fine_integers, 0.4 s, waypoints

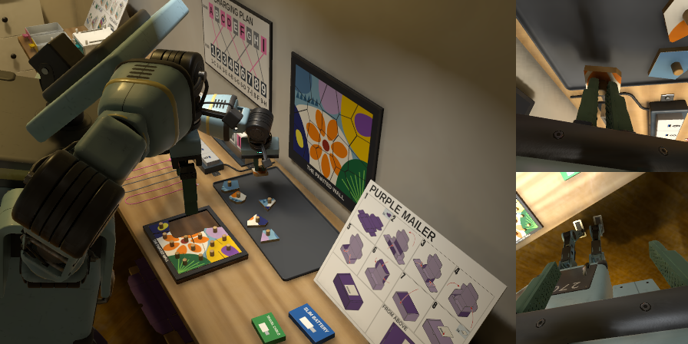R 256 -201 1293, 0 0 -100, 0 -100 0, 110. L 542 478 873, 9 37 -92, -98 22 -1, 11. Base. Camera 188 -1056 1873, 19 82 -54, 97 -22 0
25606,-20130,129337,31396,-14,54,11000,54193,47800,87263,-17577,21917,3399,1052,0,0,0

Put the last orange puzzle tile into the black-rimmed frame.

25591,-20136,129354,31393,-14,68,11000,42681,39236,87082,-18573,21350,3646,696,-2,2,-1
